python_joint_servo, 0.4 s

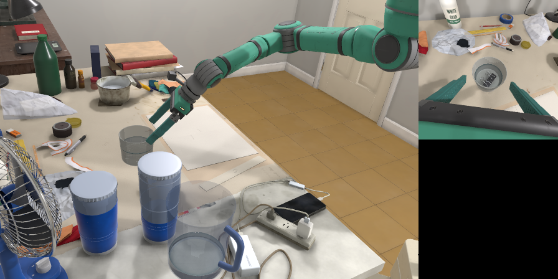R joints 45 79 -102 107 -137 55 -124, 752 113 120, 60 23 -77, 35 -94 0, 128. Camera 287 1130 775, 21 -83 -52, -95 -30 8
arm.servo_j([0.791, 1.371, -1.787, 1.867, -2.391, 0.961, -2.168])
arm.gripper.move(0.128)

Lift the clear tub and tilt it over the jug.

arm.servo_j([0.698, 1.298, -1.806, 1.668, -2.419, 0.870, -2.221])
